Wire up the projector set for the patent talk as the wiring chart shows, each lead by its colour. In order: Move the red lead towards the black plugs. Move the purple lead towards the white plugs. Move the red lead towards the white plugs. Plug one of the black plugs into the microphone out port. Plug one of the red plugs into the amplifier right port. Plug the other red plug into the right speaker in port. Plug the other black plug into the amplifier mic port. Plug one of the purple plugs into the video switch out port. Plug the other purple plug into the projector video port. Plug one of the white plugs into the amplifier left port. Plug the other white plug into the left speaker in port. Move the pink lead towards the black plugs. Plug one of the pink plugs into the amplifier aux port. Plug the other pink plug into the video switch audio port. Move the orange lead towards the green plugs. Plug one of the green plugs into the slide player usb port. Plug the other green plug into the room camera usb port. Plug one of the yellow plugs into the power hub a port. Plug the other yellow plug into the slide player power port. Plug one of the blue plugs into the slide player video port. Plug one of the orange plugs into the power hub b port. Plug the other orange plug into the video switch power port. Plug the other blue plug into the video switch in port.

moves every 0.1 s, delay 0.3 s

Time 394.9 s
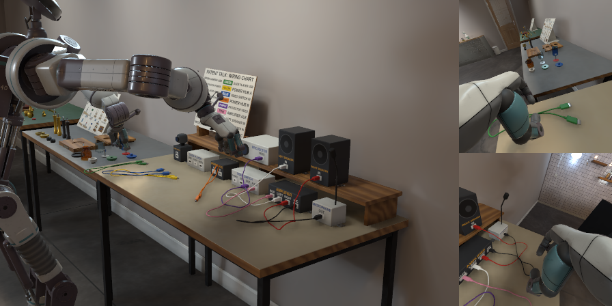C515 R502631742521597515558500418020t524530633i525586635m509554593e443549651 L378669908526595518557500418013t524466634i526418635m508446593e305557930

L520521514500523496500e479512501
L517524510500517497500e488514500
L512520506500509497500e493518498
L505517503500504498500e495518498
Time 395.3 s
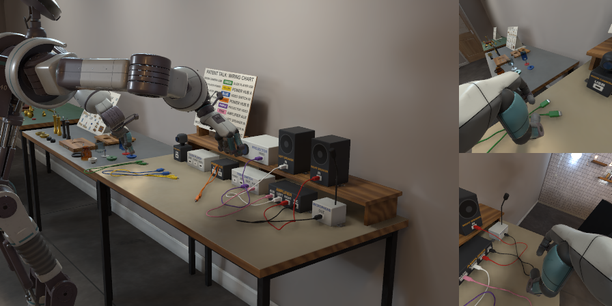C515 R502631742521597515558500418020t524530633i525586635m509554593e444549651 L387675914534594508523500403013t524466634i526418635m508446593e293564931

L501509501
hold
L500500500
hold
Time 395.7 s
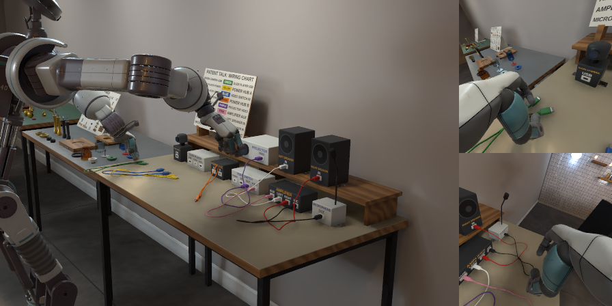C515 R502631742521597515558500418020t524530633i525586635m509554593e444549651 L391682916536593505514500401013t524466634i526418635m508446593e292569930

hold
L502501501
L504502502
L508503503
L510505503500499500500
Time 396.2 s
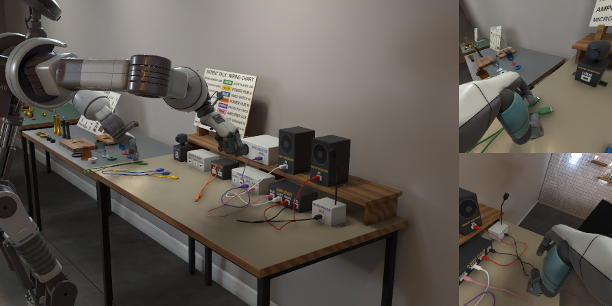C515 R502631742521597515558500418020t524530633i525586635m509554593e443549651 L391682916537593505514500401013t524466634i526418635m508446593e292569930

L510509502
L507513501
L504512497
L502509492
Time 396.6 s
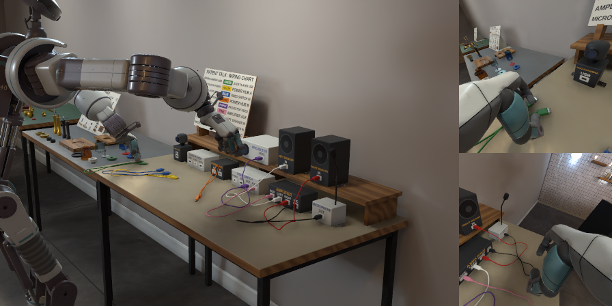C515 R502631742521597515558500418020t524530633i525586635m509554593e443549652 L394683917537593505515500401013t524466634i526418635m508446593e295571930

L501504487
L500503485
L500504489
L500506495
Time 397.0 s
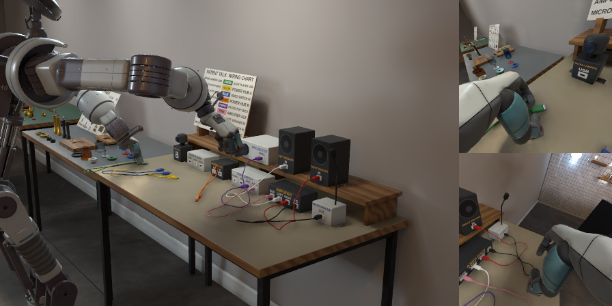C515 R502631742521597515558500418020t524530633i525586635m509554593e443549652 L396688915537593505515500401013t524466634i526418635m508446593e298574929

L500506500
L500504502
hold
L500503502
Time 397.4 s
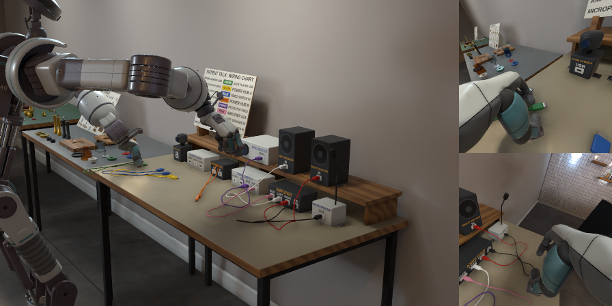C515 R502631742521597515558500418020t524530633i525586635m509554593e443549651 L396689911537593505515500401013t524465633i526418635m508446593e300575929

L500503502
Lt499501501
Li500499501
L500502502
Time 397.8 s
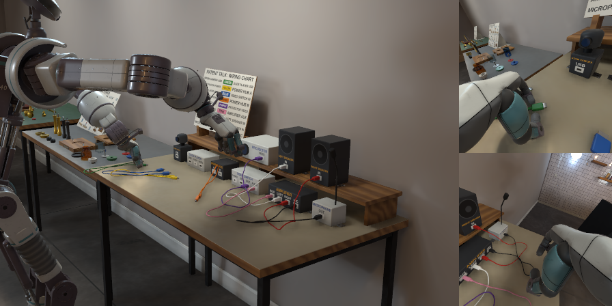C515 R502631742521597515558500418020t524530633i525586635m509554593e444549651 L396690911537593505515500401013t525465633i526418635m508446593e300575929

L500500502501500500500
Lt499501501
hold
hold
Lt499498500i500502500
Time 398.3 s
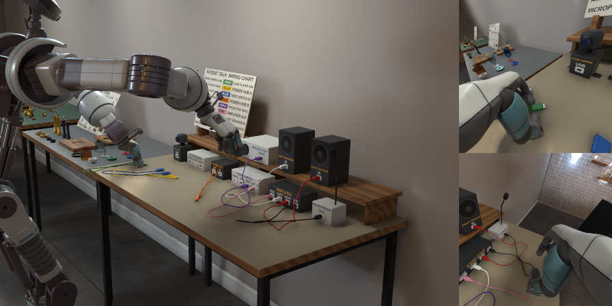C515 R502631742521597515558500418020t524530633i525586635m509554593e444549651 L396689912537593506515500401014t524466633i526418636m508446593e300575929

Lt500495500i501505500
Li500506500
L499500501i500506500
Li501506500
L500500500t500499500i501506500
Lt500498500i501506500
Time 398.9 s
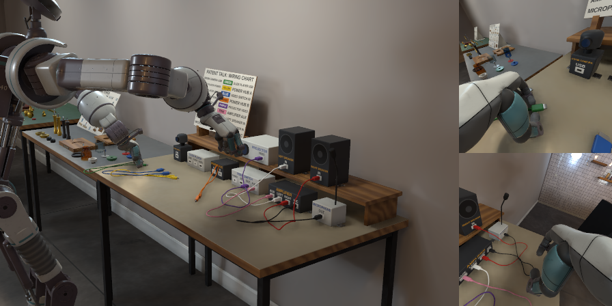C515 R502631742521597515558500418020t524530633i525586635m509554593e443549651 L396689912537593506515500401008t524462633i526422636m508446593e300575929

Lt500497498i500505497m500500499
Lt502486493i503513491m500500496
Lt503477487i505521485
Lt503474486i505523484m500500496
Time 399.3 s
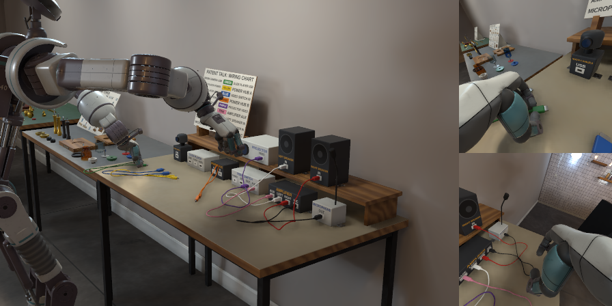C515 R502631742521597515558500418020t524530633i525586635m509554593e443549651 L396689912537593506515500401004t524461634i527428637m508446593e300575929

Li505524484m500500496
Lt502478489i504521487m500500496
Lt502482491i504518489m500500496
Lt502486494i503515492m500500496
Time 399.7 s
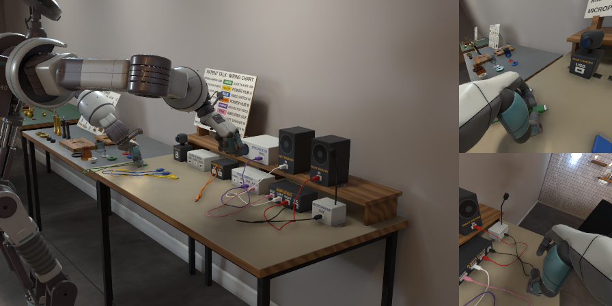C515 R502631742521597515558500418020t524530633i525586635m509554593e443549651 L396689912537593506515500401003t525460633i527428635m508446589e300575929

Lt501488495i502513493m500500496
L500501500m500500496
hold
L500500500m500499497
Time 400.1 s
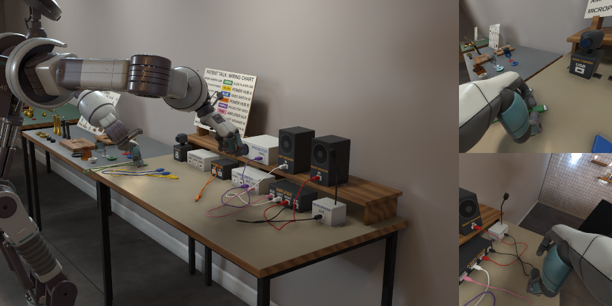C515 R502631742521597515558500418020t524530633i525586635m509554593e443549651 L396689912537593506515500401003t524460633i527428636m508446584e300575929

L499496500
L499490500
L501479498500498500500e498488502
L505471495500496500500e504486502
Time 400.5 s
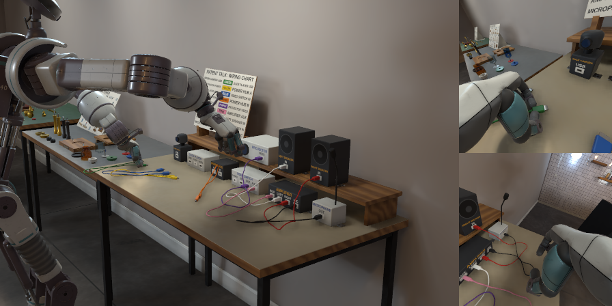C515 R502631742521597515558500418020t524530633i525586635m509554593e443549651 L396689912537593506515500401003t524460633i527428636m509445579e300575929

L517470489501490500500t502486494i503515492e524491498
L530477484501485500500t502483492i503517490e544500494
L540483480502481501500t502481490i504520488
L543492479502480502500t502478489i502522486
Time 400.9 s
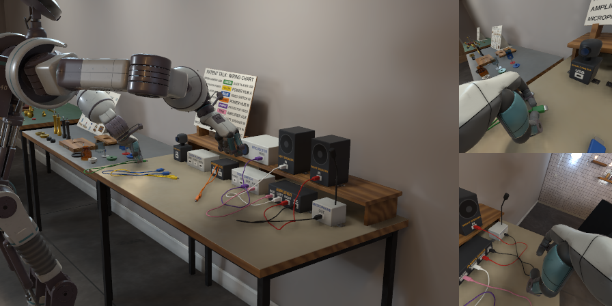C515 R502630742521597515558500418020t524530633i525586635m509554593e444549652 L396680911537592507519500402003t524460633i527428636m509445579e302571929

L544497478502480501500t504476487i498523484
L544502479502480501500t505473485i503526481
L542508480502480501500
L541513482502481501500e561515467
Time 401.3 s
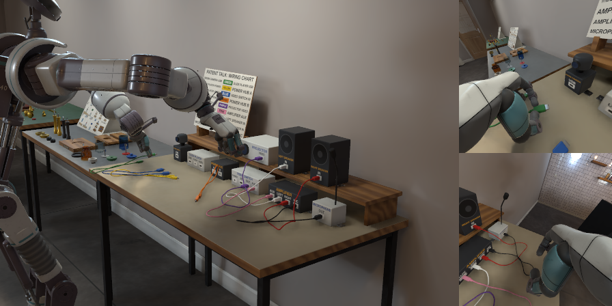C515 R502631742521597515558500418020t524530633i525586635m509554593e444549652 L411674904533592518543502410002t523459633i529429636m509445579e325575923

L536518488502485501500e553507469
L530519495501490501500e540506474
L519516501
L510511503
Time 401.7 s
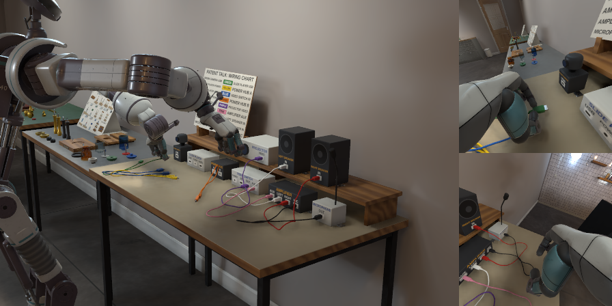C515 R502631742521597515558500418020t524530633i525586635m509554593e443549652 L427678897526592528565505424002t522459633i527428637m509445579e349582911

L503505503500500499500
L501503501t507477487i505523483m500499499
L500501500t507480490i504520486m500499497
Lt506484492i503517489
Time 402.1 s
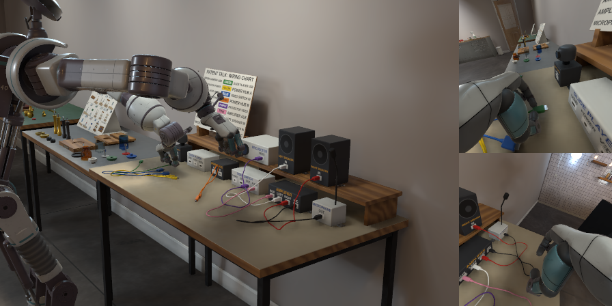C515 R502631742521597515558500418020t524530633i525586635m509554593e443549651 L435684897523592530570506429002t522459633i527428637m509445579e355584906

Lt505488495i503513492
Lt503488494m500500501
hold
hold
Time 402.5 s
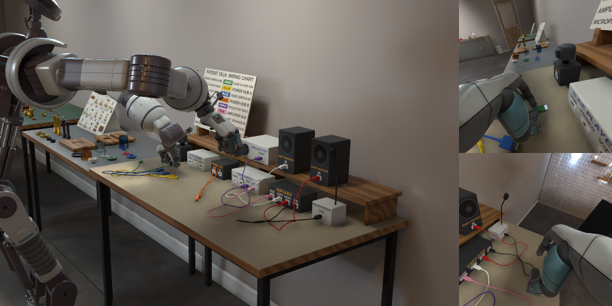C515 R502631742521597515558500418020t524530633i525586635m509554593e443549651 L435684897524592531570505429003t525460633i529429636m509444576e355585906

L502500501
L505500503500501501500
L510500507500503502500
L514499510500504502500
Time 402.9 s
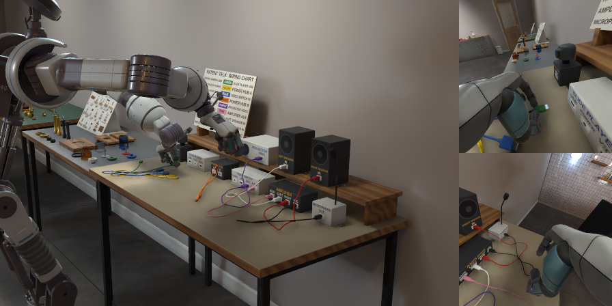C515 R502631742521597515558500418020t524530633i525586635m509554593e443549651 L435684897524592530570505429003t525460633i529429636m509444577e355585906

L519499513500504502500
L522499514499504502500
L521499514
L517499513t503485493i501516490m500501501
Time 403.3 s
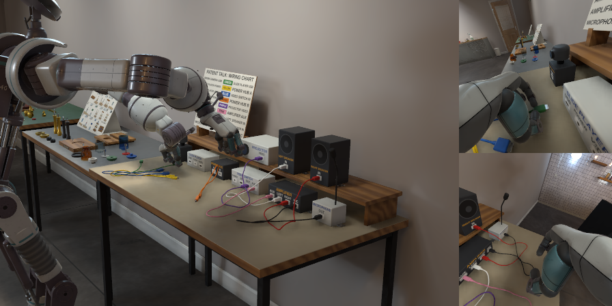C515 R502631742521597515558500418020t524530633i525586635m509554593e444549651 L439684900523593530567507426003t525460633i529429636m509444577e357584905

L512500509t504482492i502518488
L507500506t504481491i502519487
Lt505479490i503520486
Lt505476487i505522485
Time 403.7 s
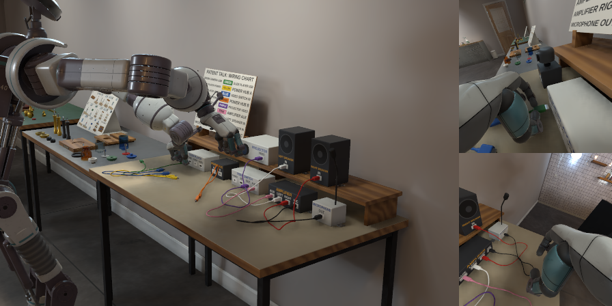C515 R502631742521597515558500418020t524530633i525586635m509554593e444549652 L447684905522593528565508424003t525460633i530429636m509444578e360583902

Lt506473485i506524483
Lt505472484i506525481
hold
hold
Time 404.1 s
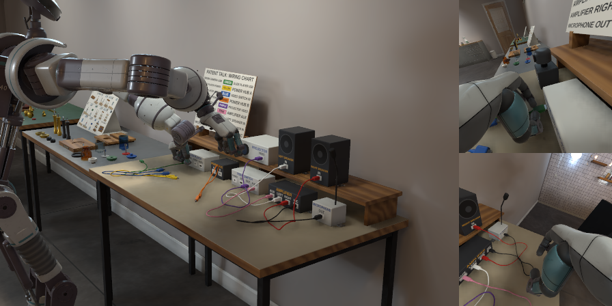C515 R502630742521597515558500418020t524530633i525586635m509554593e443549651 L447684906522593528565508424003t525460634i527429636m509444578e361583902

L502500502500500500500
hold
L502500502502500501500
L503500502504500503500
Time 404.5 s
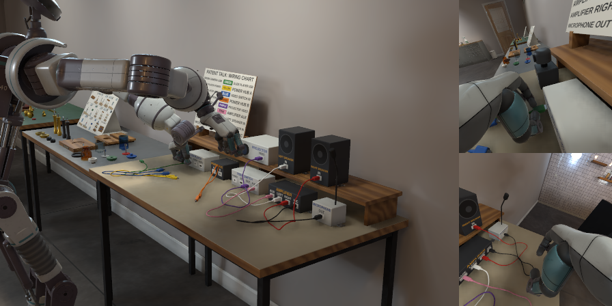C515 R502630742521597515558500418020t524530633i525586635m509554593e443549651 L447684906522593528565508424003t525460634i527429636m509444578e360583902

L503500501505500504500
L504500502505500503500
hold
L502501503499500499500
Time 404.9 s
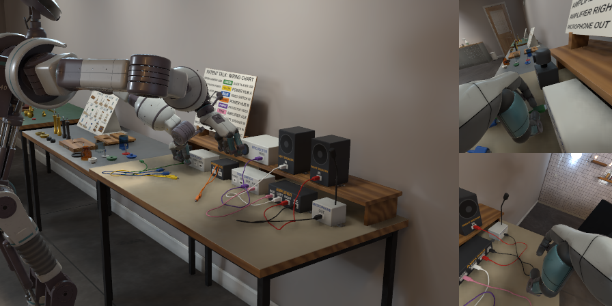C515 R502630742521597515558500418020t524530633i525586635m509554593e443549651 L447684906520593531564512424003t524460634i527429636m509444578e363584900

L502500504495500496500
L502500504492499495500
L502500503492499494500
L502500503493500495500
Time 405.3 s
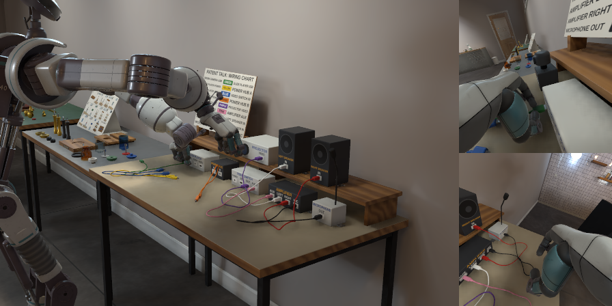C515 R502630742521597515558500418020t524530633i525586635m509554593e443549651 L448684906519593533564513424003t524460634i527429636m509444578e362584901

L503500503
L504500502500500500500
L504500502503500502500
L504500501505500504500
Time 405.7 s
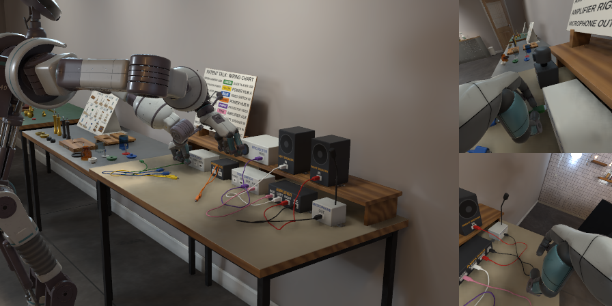C515 R502630742521597515558500418020t524530633i525586635m509554593e443549651 L448684906526594524565501424003t524460634i527429636m509444578e358583905

L504500502504500503500
hold
hold
L503500502
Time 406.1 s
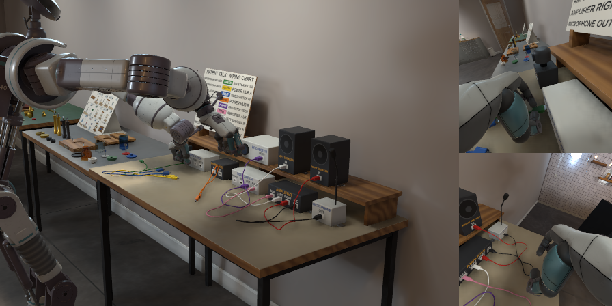C515 R502630742521597515558500418020t524530633i525586635m509554593e443549651 L448684906523593527564507424003t524460633i527428636m509444578e360583902

hold
L503500502501500501500
L504500502503500503500
L505500501506500505500
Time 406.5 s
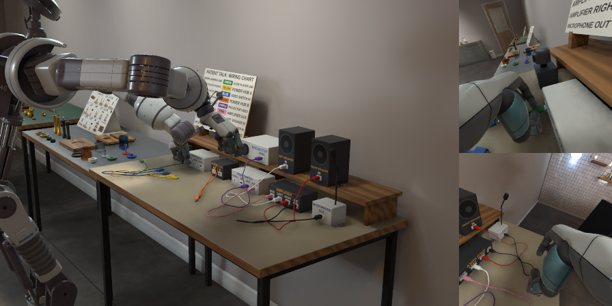C515 R502630742521597515558500418020t524530633i525586635m509554593e443549651 L448684906523593528564507424003t524460633i527428636m509444578e360583902

L505500501507500505500
L505500501506500504500
L504500503501499500500
L503500504496499497500
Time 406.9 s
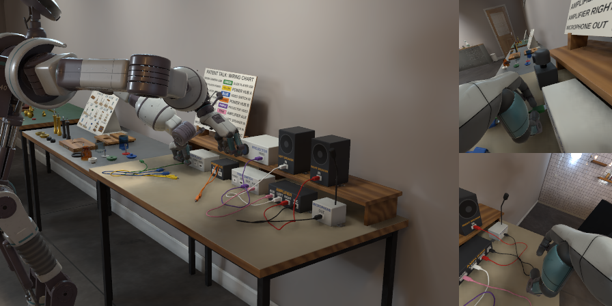C515 R502630742521597515558500418020t524530633i525586635m509554593e444549651 L448684906519593533564514424003t524459633i527428636m509444578e364584899

L502500505492500494500
L502500504490500492500
L502500504489500492500
L503500503491500494500
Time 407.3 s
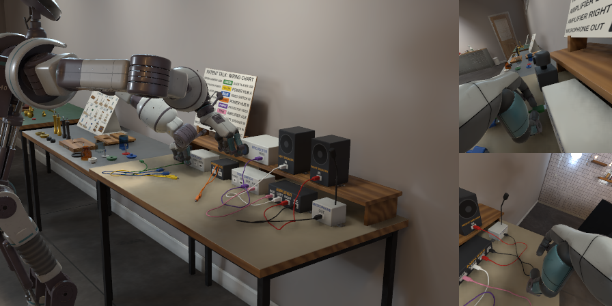C515 R502630742521597515558500418020t524530633i525586635m509554593e443549651 L448684906519593532565513425003t523459633i527428637m509444578e362584901

L504499502497500498500
L504500502503500502500
L504500501506500504500
L504500501506500505500t508473485i506526481
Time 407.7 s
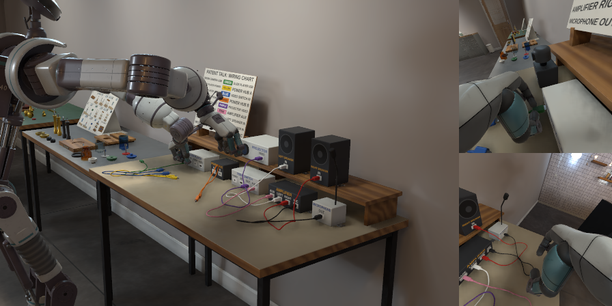C515 R502630742521597515558500418020t524530633i525586635m509554593e443549651 L448684906528594521565498424003t523459633i527428636m509444578e356583905

L504500502504500503500
hold
hold
hold
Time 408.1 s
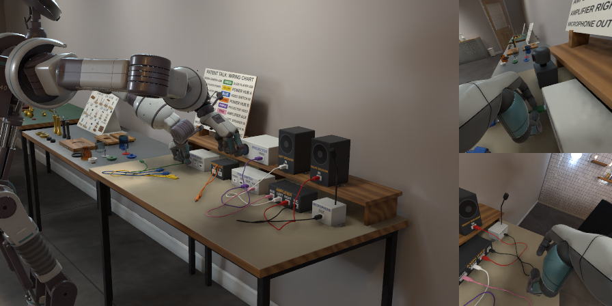C515 R502631742521597515558500418020t524530633i525586635m509554593e444549651 L448684906523594527564507424003t524459633i527428636m509444578e360583902

hold
L505498503501499504500
L506497503501498508500
L507498504
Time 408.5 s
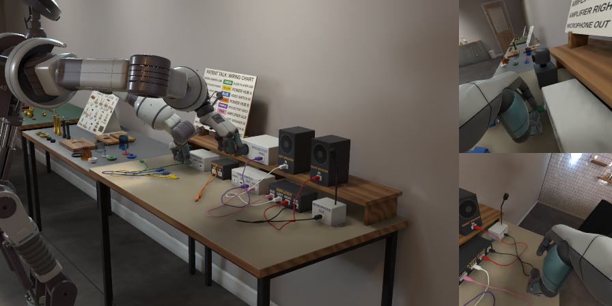C515 R502630742521597515558500418020t524530633i525586635m509554593e443549651 L448684906523593528564507424003t524459633i527428636m509444578e361583902

L507499505499499502500
L505500505495500497500t504474484
L503501505493500495500
L503500504
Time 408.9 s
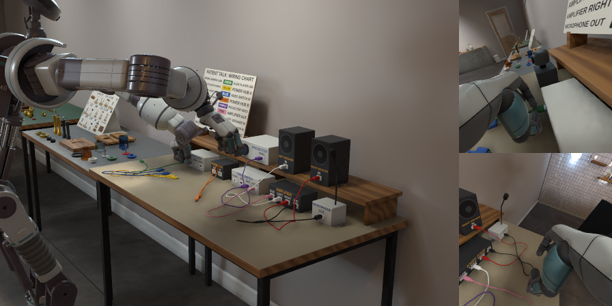C515 R502630742521597515558500418020t524530633i525586635m509554593e443549651 L449683907516594529565512425003t524459633i527428637m509444578e364583899

L504500503500500499500
L503500502502500502500
L502500501503499502500
L500500499
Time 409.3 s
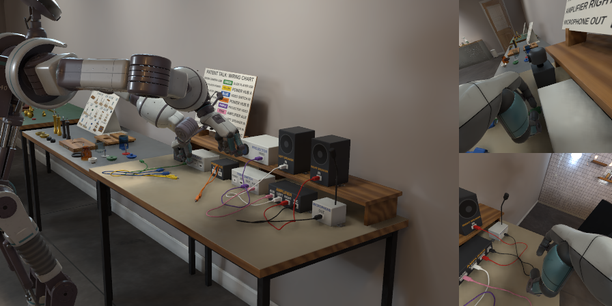C515 R502630742521597515558500418020t524530633i525586635m509554593e443549651 L450683908520595523565504424002t522459633i527428637m509444578e361583902

L498500498
hold
Lt506476487i505525483
Li505524483
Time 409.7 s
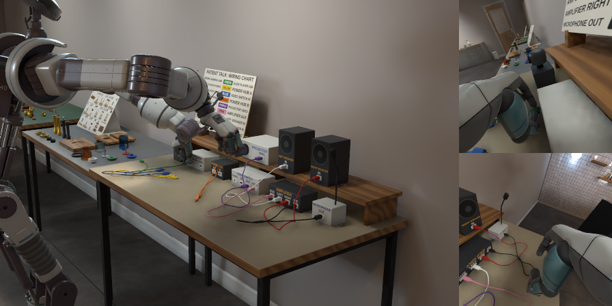C515 R502631742521597515558500418020t524530633i525586635m509554593e444549651 L450683908518595526565508425002t522459633i527428637m509444578e362583901

Lt505480489i504521486m500499499
Lt504484491i503517489m500499498
L501500501502500502500t504488493i502514491
L503499501505500504500t504486492i502516490m501500500
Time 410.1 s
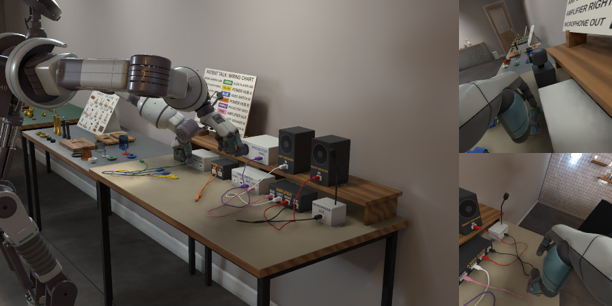C515 R502631742521597515558500418020t524530633i525586635m509554593e443549651 L450683907518595526565508425002t522459634i527428637m509444578e362583901

L504500500507500505500m500500501
L504500501507500505500
L503500502503501503500t504482491i504518489
L502500503498500498500t504479489i504520487m500500501
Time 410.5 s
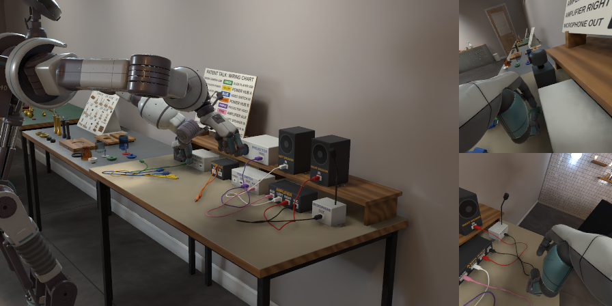C515 R502631742521597515558500418020t524530633i525586635m509554593e443549652 L450683907515594530565513425003t522460633i527428636m509444577e366584898

L500500504493500494500t505477488i505523485
L500500504490500492500t505474486i505525483
L501500504489500492500t506473484i505526481
L502500503490500493500
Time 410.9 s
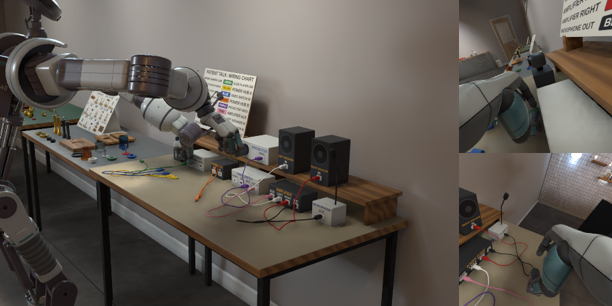C515 R502631742521597515558500418020t524530633i525586635m509554593e443549651 L451683908514594531565515426003t523459633i528428636m509444578e365584898

hold
L503500502500500500500
L504500502505500503500
L504500501507500505500
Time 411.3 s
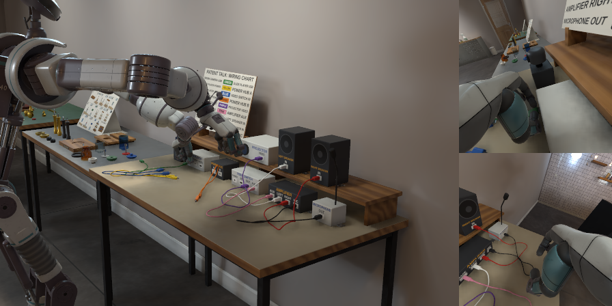C515 R502630742521597515558500418020t524530633i525586635m509554593e443549651 L451684908523596519565499424003t522459633i527429636m509444578e359583904

L504499502506500505500
hold
L503500502
hold
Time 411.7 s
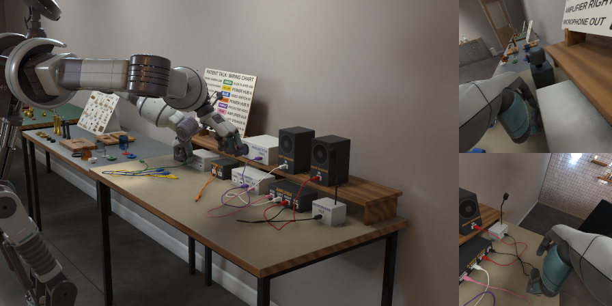C515 R502630742521597515558500418020t524530633i525586635m509554593e443549651 L451683908519595524565506425003t522459633i527428637m509444578e363583900

hold
L500500500
L498500498
L494500495
